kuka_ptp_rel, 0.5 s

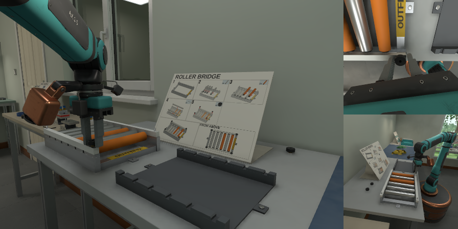R joints -28 -14 116 0 77 -146, 461 213 81, 0 1 -100, -10 -99 -1, 33. Camera 14 -207 248, 91 39 -16, 39 -92 -1

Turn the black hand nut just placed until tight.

PTP_REL {A1 -0.18, A2 0.24, A3 -0.18, A4 -0.36, A5 0.28, A6 -8.89}
GRIP(0.5)
